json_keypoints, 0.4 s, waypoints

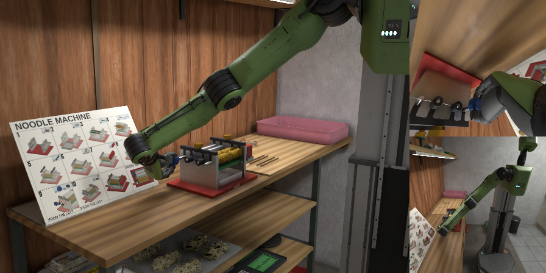R 93 -649 105, -100 -7 6, -3 -38 -93, 28, tips 15 25 124, 23 68 125, 6 69 125, -10 43 56. Base. Camera 1084 138 469, -81 -54 -22, -55 83 0
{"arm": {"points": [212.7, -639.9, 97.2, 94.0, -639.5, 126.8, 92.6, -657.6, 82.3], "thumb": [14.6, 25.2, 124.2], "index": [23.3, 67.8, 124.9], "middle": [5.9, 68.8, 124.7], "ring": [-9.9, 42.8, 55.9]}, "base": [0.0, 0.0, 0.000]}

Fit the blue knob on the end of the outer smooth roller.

{"arm": {"points": [210.0, -641.3, 96.6, 91.0, -642.6, 119.6, 90.0, -656.5, 88.8], "thumb": [17.6, 49.2, 116.2], "index": [22.1, 57.1, 122.2], "middle": [5.4, 57.0, 120.9], "ring": [-9.9, 42.0, 56.6]}, "base": [0.0, 0.0, 0.001]}
